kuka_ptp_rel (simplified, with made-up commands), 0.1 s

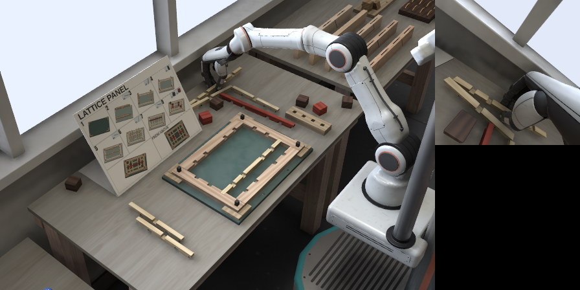R joints 4 36 75 -7 37 -13, 832 -33 13, 1 0 -100, 100 -4 1, 9, tips 21 51 176, 33 81 178, 9 81 178, -14 57 87, -30 57 78. Torso joints 324. Base. Camera -312 1368 1318, 47 -58 -67, -78 -63 0

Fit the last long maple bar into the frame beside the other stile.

GRIP(0.0)
SET_ring({ring_x 0.1, ring_y 0.1, ring_z -1.4})
SET_little({little_x -0.4, little_y 0.5, little_z -1.2})
